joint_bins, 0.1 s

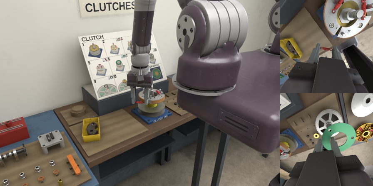R joints 11 37 33 86 0 24 2, 452 -264 152, 0 0 -100, -22 -97 0, 29. L joints -14 38 37 88 -2 16 -29, 425 100 121, 1 1 -100, -72 -70 -1, 42. Torso joints 799. Base. Camera -197 532 532, 74 -51 -44, -57 -82 -1

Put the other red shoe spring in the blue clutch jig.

128 128 128 128 128 128 128 0 121 127 123 125 128 138 135 88 128 128 128 128
